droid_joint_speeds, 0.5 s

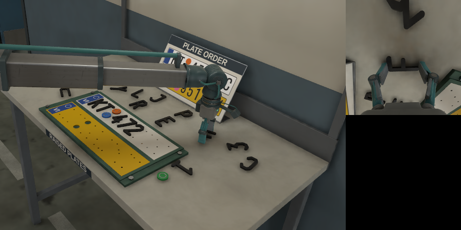R joints 32 87 240 238 0 -87 36, 848 -492 2, 0 0 -100, -92 -38 0, 73. Torso joints 663. Camera -6 -1157 710, 61 60 -51, 73 -68 7

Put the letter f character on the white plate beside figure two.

[-0.01, 0.08, -0.040, -0.040, 0.00, -0.08, 0.13, 0.34, 0.000]
